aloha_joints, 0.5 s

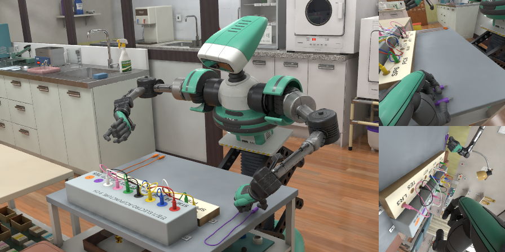R joints 81 87 -64 122 102 -21 -89, 598 -247 165, 90 -1 -43, 0 100 -1, 12, tips 17 27 107, 18 66 107, 6 43 74, -10 40 66, -22 39 59. L joints 103 57 -99 65 136 -98 -70, 491 329 18, -53 -4 -85, -7 100 0, 9, tips 17 -30 107, 18 -64 108, 6 -44 74, -10 -40 66, -22 -39 59. Torso joints 112. Base. Camera 1573 1043 676, -71 -64 -28, -66 75 -5
[1.801, 1.002, -1.735, 1.129, 2.378, -1.707, -1.226, 0.09, 0.017, -0.030, 0.107, 0.018, -0.064, 0.108, 0.006, -0.044, 0.074, -0.010, -0.040, 0.066, -0.022, -0.039, 0.059, 1.412, 1.519, -1.109, 2.127, 1.773, -0.365, -1.546, 0.13, 0.017, 0.027, 0.107, 0.018, 0.066, 0.107, 0.006, 0.043, 0.074, -0.010, 0.040, 0.066, -0.022, 0.039, 0.059, 0.112, 0.000, 0.000, 0.000]

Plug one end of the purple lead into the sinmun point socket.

[1.747, 0.981, -1.730, 1.087, 2.373, -1.676, -1.260, 0.09, 0.017, -0.030, 0.106, 0.018, -0.064, 0.108, 0.006, -0.044, 0.074, -0.010, -0.040, 0.066, -0.021, -0.039, 0.059, 1.413, 1.517, -1.109, 2.126, 1.770, -0.367, -1.544, 0.13, 0.017, 0.028, 0.107, 0.018, 0.067, 0.108, 0.006, 0.043, 0.074, -0.010, 0.040, 0.065, -0.021, 0.039, 0.059, 0.112, 0.000, 0.000, 0.000]
